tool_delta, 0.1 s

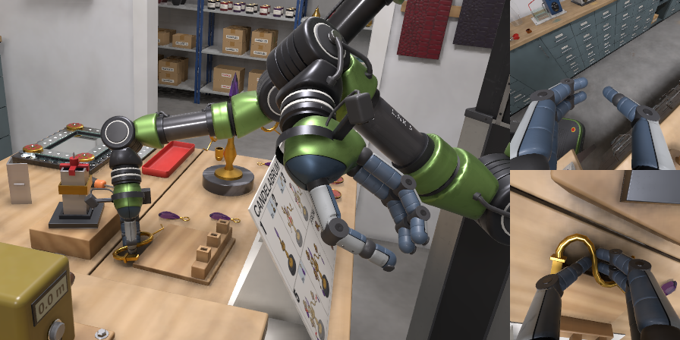R -219 582 894, 4 100 7, -27 -5 96, 5, tips 0 -12 145, 12 10 146, -12 9 146. L 155 234 393, 62 54 -57, -76 21 -62, 22, tips 0 20 146, 12 -19 147, -12 -19 147. Base. Camera 602, 3 39 92, 100 -9 0

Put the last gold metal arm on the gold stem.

R500501462500500500495t500509496i500493497m500493497 L500500500500500500499t500500500i500500500m500500500 B500500500
